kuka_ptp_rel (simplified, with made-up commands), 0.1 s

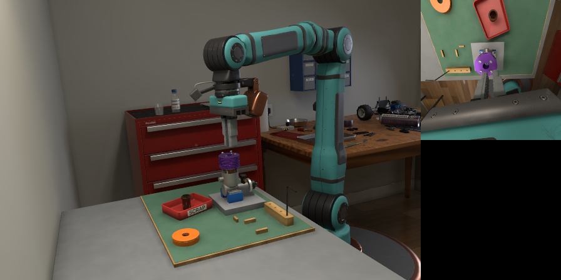R joints -27 -11 107 0 84 -167, 495 219 177, 0 1 -100, 24 -97 -1, 11. Camera 803 1072 372, -28 -94 -20, -95 30 -8

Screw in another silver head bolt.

PTP_REL {A1 -0.02, A2 0.01, A3 0.25, A4 0.00, A5 -0.27, A6 0.01}
